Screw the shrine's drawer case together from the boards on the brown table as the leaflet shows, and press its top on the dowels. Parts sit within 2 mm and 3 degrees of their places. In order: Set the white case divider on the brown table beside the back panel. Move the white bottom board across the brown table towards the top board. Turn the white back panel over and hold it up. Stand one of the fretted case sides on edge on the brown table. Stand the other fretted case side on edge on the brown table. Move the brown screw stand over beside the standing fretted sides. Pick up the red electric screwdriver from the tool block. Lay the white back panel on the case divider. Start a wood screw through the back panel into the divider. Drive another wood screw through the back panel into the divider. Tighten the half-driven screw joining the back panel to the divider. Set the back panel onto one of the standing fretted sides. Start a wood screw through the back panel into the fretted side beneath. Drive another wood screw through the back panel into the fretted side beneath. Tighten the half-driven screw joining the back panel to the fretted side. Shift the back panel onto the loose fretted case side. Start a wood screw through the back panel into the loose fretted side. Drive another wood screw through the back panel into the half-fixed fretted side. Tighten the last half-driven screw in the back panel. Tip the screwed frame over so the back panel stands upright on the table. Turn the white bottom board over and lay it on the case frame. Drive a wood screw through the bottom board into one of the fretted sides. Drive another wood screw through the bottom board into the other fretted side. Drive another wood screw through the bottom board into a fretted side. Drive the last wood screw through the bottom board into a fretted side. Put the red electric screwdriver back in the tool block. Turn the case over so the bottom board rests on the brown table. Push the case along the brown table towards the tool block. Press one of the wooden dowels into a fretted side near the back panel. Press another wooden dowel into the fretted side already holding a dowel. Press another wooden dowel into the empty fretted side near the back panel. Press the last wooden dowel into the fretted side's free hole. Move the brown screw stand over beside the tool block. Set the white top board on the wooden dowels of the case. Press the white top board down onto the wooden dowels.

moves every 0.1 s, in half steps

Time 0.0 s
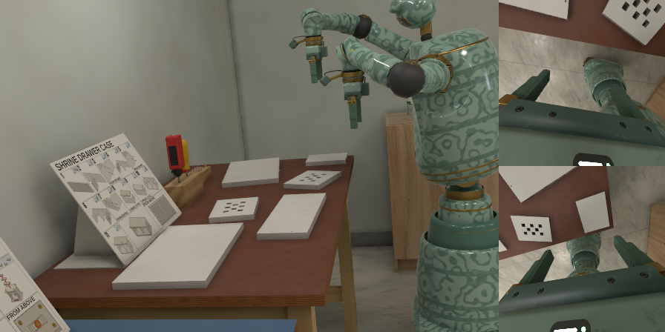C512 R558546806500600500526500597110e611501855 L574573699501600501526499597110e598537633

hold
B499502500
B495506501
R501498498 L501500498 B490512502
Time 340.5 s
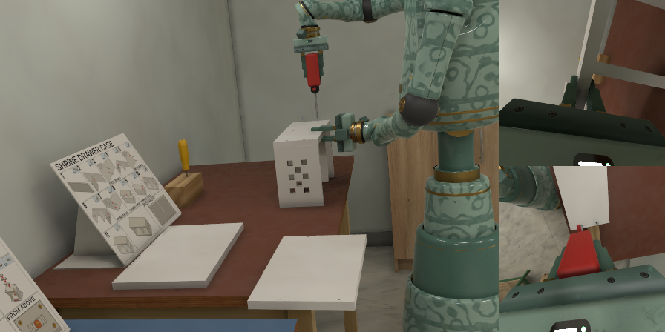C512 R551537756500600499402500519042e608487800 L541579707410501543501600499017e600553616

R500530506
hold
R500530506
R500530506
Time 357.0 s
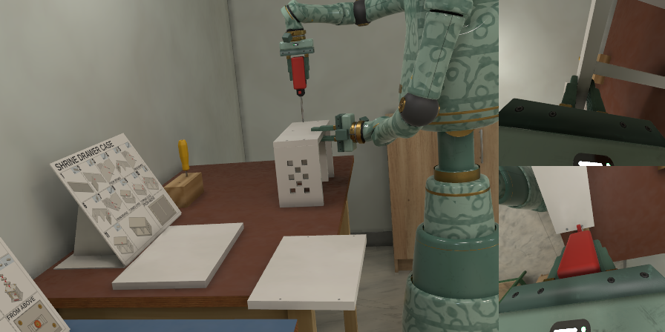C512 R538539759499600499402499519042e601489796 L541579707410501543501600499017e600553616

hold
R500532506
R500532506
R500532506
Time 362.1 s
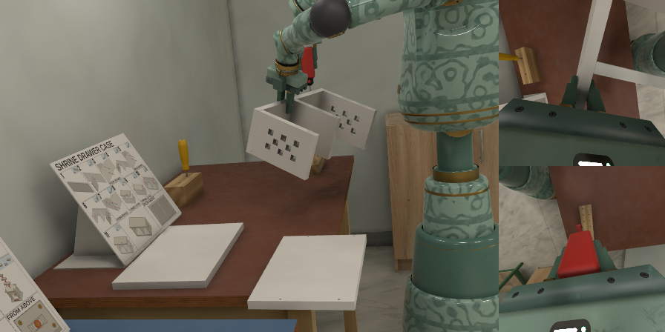C512 R548532777500600500401500513042e615485803 L520557682489590542578534448017e548494590

L491574482485466474500
L495570485488468474500
L495566485489466475500
L496562483491466477500
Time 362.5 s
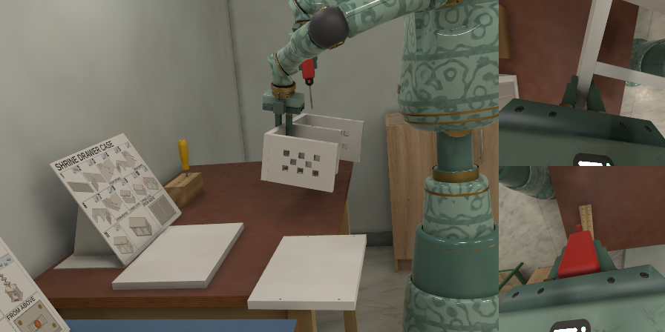C512 R548532777500600500401500513042e615485803 L518575679494595530594516469017e548500598

L497556485493470478500
L499540489494478482500
L502522494498486487500
L503504497499494492500
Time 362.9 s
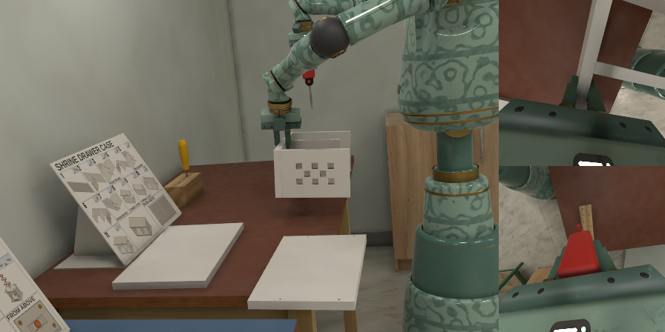C512 R548532777501600500401501513042e615485803 L516585677499597523599505486017e549505603

hold
hold
hold
hold
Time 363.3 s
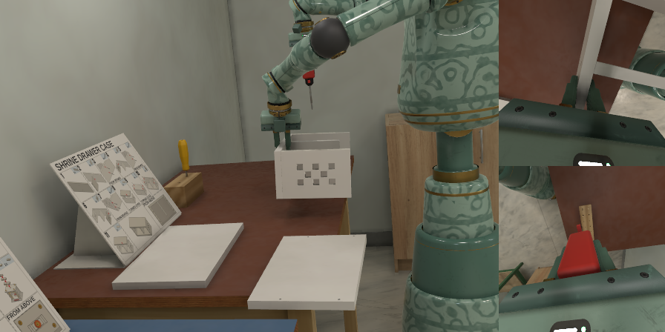C512 R548532777500600500401500513042e615485803 L516586677499597523599504486017e549506604

hold
R504494498
R507494498
R507494498
hold
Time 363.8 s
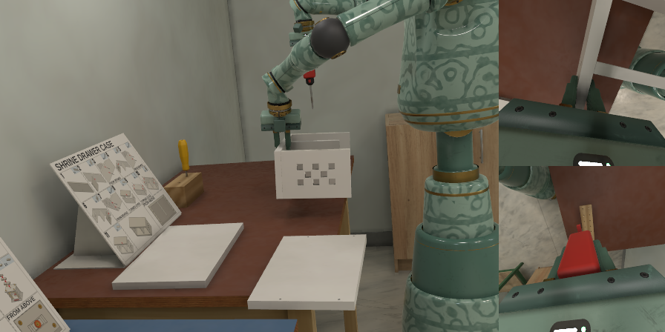C512 R549531777500600500401500513042e616484803 L516586677499597523599504486017e549506604

hold
hold
B502496497
B507487491
B513476485
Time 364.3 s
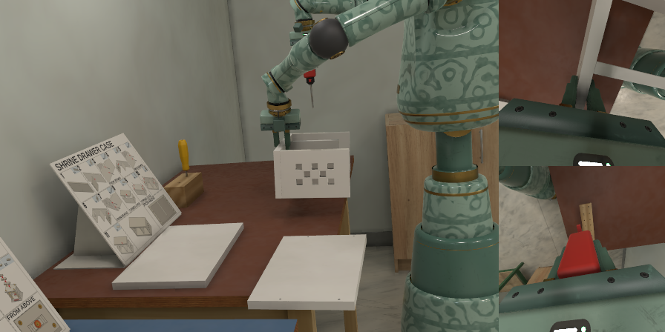C512 R549531779500600500401500514042e616484806 L516586679499597523599504485017e547506607

B517470480
B516470480
R503498500 B512477484
B507488492
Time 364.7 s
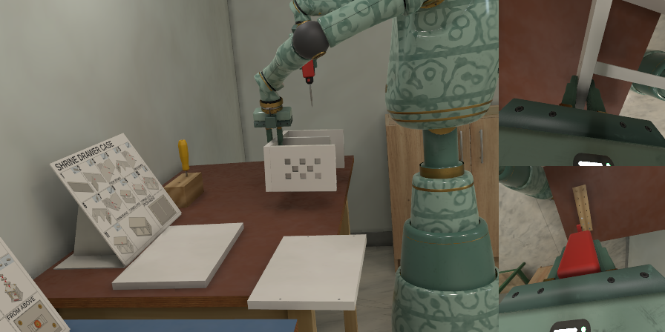C512 R550532799501600499402501519042e619484819 L512586701501597522598504480017e539506625

hold
R502492488502500501500
hold
hold
